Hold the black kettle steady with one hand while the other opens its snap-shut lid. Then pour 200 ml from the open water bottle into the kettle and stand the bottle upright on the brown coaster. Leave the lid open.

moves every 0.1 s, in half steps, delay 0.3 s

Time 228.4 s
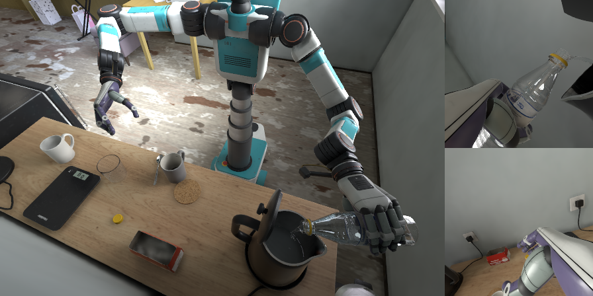C552 R420612365564553444434500425070t515505622i521590623m504590623r487591620l472590604e385586490 L570614276516558420504581559031t517481621i520433622m505438622r488432619l472427607e608636393

L500496500501500498500
L498494500501500498500
L499496502500500498500
L500496502500500498500
L500496502500500498500
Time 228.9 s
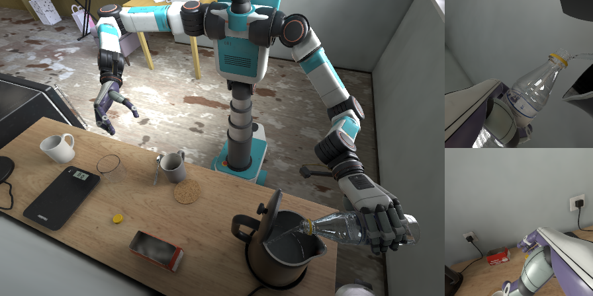C552 R420612365564553444434500425070t515505622i521590623m504590623r487591620l472590604e385586490 L570614276517557420506581559031t517481621i520433622m505438622r488432619l472427607e608635392

L500496502500500498500
L499496502501500498500
L498494500501500496500
L500494500
hold
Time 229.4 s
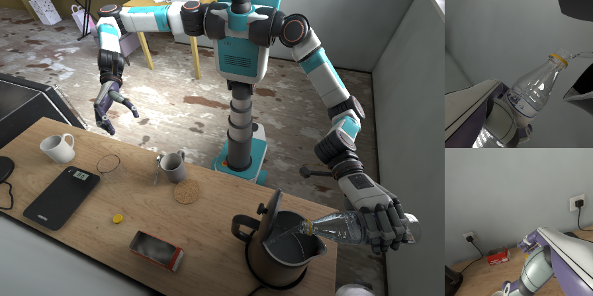C552 R420612365564553444434500425070t515505622i521590623m504590623r487591620l472590604e385586490 L570613276518557420507581559031t517481621i520433622m505438622r488432619l472427607e609635392

L500494502500500498500
hold
L500494502500500498500
L500496502501500498500
L499496502501500498500
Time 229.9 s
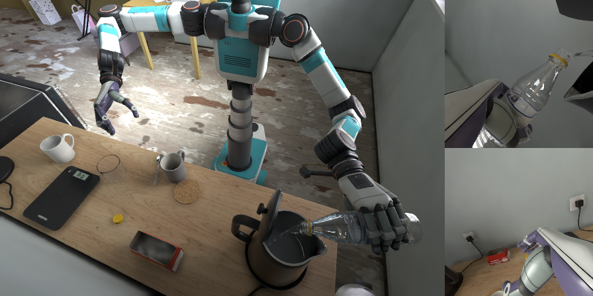C552 R420612365564553444434500425070t515505622i521590623m504590623r487591620l472590604e385586490 L570612276520556420510581558031t517481621i520433622m505438622r488432619l472427607e609634392

L498494500500500498500
L500494500500500498500
L500496502500502498500
hold
L500498502501500498500
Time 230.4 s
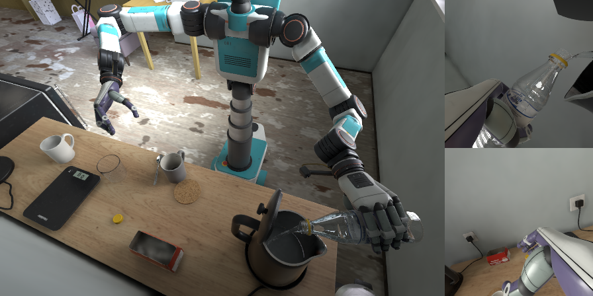C552 R420612365564553444434500425070t515505622i521590623m504590623r487591620l472590604e385586490 L570612276521555420511580558031t517481621i520433622m505438622r488432619l472427607e609634391

L500496500
hold
hold
L499498502500500498500
hold
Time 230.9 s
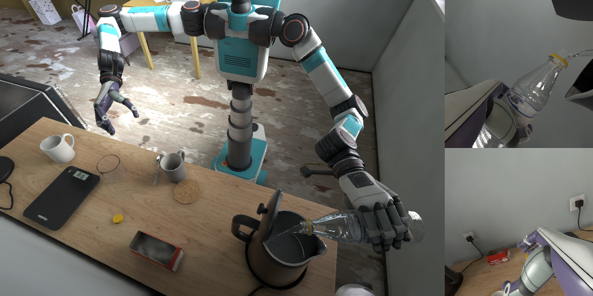C552 R420612365564553444434500425070t515505622i521590623m504590623r487591620l472590604e385586490 L570611276522555420513580559031t517481621i520433622m505438622r488432619l472427607e610633391

L500496502
hold
hold
hold
hold
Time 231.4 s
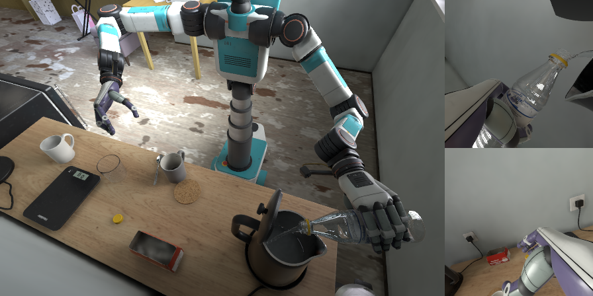C552 R420612365564553444434500425070t515505622i521590623m504590623r487591620l472590604e385586490 L570611276522555419514580558031t517481621i520433622m505438622r488432619l472427607e610633391

hold
hold
hold
hold
hold
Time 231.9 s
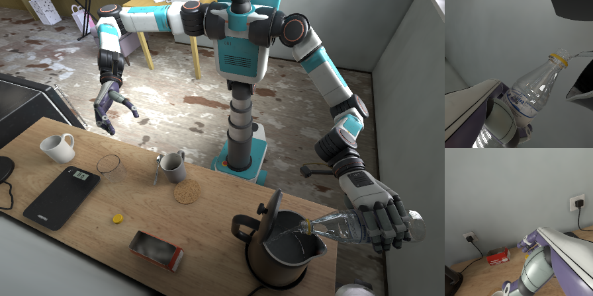C552 R420612365564553444434500425070t515505622i521590623m504590623r487591620l472590604e385586490 L570611276522555419514580558031t517481621i520433622m505438622r488432619l472427607e610633391

hold
hold
hold
hold
hold
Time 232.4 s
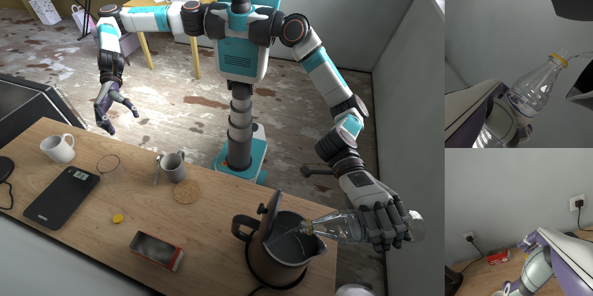C552 R420612365564553444434500425070t515505622i521590623m504590623r487591620l472590604e385586490 L570611276522555419514580558030t517481621i520433622m505438622r488432619l472427607e610633391

hold
hold
L500502500501500504500
L500504500500500508500
L500508502500500515500e497508505
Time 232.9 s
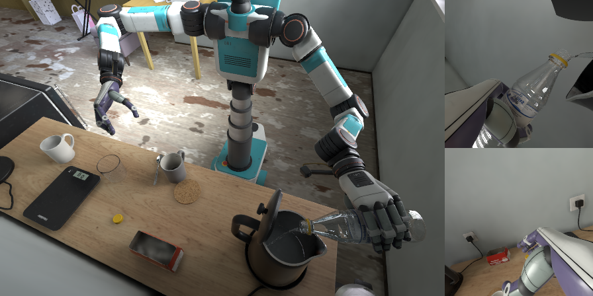C552 R420612365564553444434500425070t515505622i521590623m504590623r487591620l472590604e385586490 L570611276522555419514580558030t517481621i520433622m505438622r488432619l472427607e610633391

L500512502502500522500e494512508
L503516503501500529500e488520509
L503518505502500532500e486524512
L502514510503500534500e487524514
L502506516500498533500e489522515
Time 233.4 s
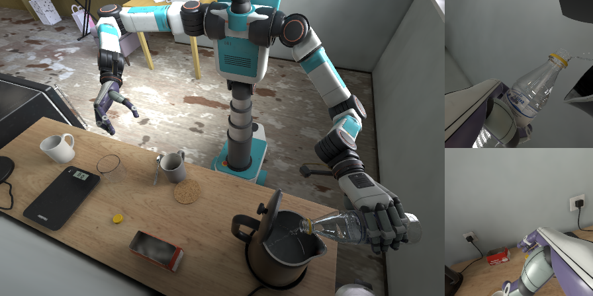C552 R420612365564553444434500425070t515505622i521590623m504590623r487591620l472590604e385586490 L570613276514558420503581559030t517481621i520433622m505438622r488432619l472427607e608636393

L501504520501498535500
L502502522503500536500
L503500526503500536500
L503500528501500537500
L501500529501500537500
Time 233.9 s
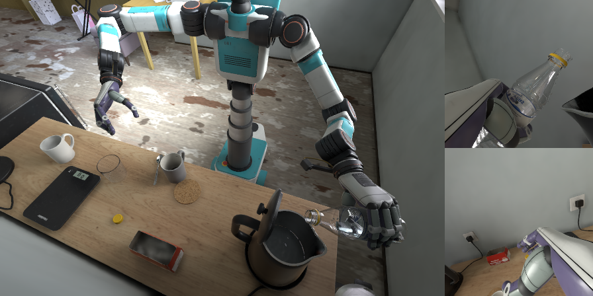C552 R420612365564553444434500425070t515505622i521590623m504590623r487591620l472590604e385586490 L570617280494561421475576560030t517481621i520433622m505438622r488432619l472427607e605643397

L501500529503500536500
L499500529503502536500
L494502533503504536500
L487504536504506534500e492518527
L479504538504508534500e494516526
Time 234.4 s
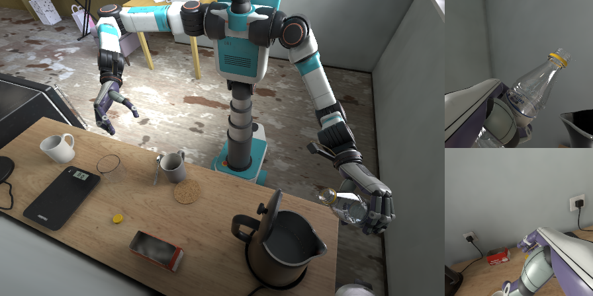C552 R420612365564553444434500425070t515505622i521590623m504590623r487591620l472590604e385586490 L569617287473556422451562561030t517481621i520433622m505438622r488432619l472427607e601650404

L469506541506512533500
L460508545508516533500
L453508549508520531500
L445510551509522527500
L437512551508526525500e507506529
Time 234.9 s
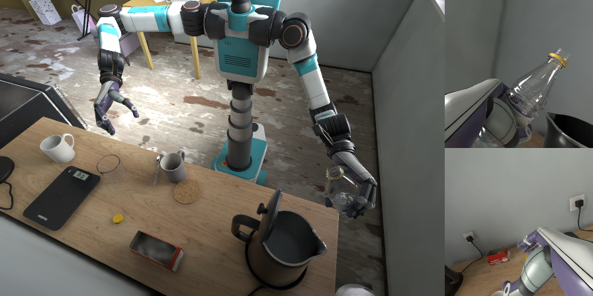C552 R420612365564553444434500425070t515505622i521590623m504590623r487591620l472590604e385586490 L561619299446546429439537570030t517481621i520433622m505438622r488432619l472427607e599655412

L430514551508530523500
L426514552509532518500
L420516551508532516500
L419516547506534515500
L418516543505534513500
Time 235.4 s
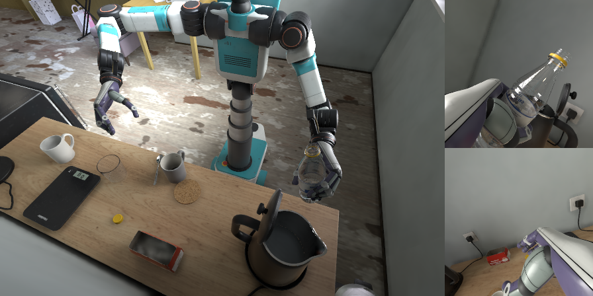C552 R420612365564553444434500425070t515505622i521590623m504590623r487591620l472590604e385586490 L544622313423536447450519585030t517481621i520433622m505438622r488432619l472427607e600657420

L419516539507536511500
L418518535507536511500e521482478
L419518531504536509500e519478468
L420518526504536507500e512478458
L419518523503538505500r500502500l501504500e507474447
